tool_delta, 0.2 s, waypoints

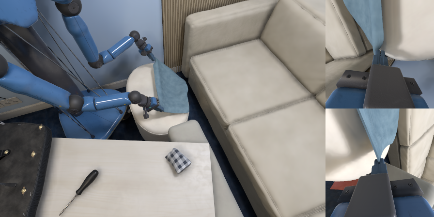R -46 984 566, 63 78 9, 77 -63 11, 3. L -110 985 1022, 52 85 -11, -81 53 25, 3. Camera 1497, -3 86 50, 100 4 0

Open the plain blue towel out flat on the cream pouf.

R496449497508500500497 L512548505491511496498
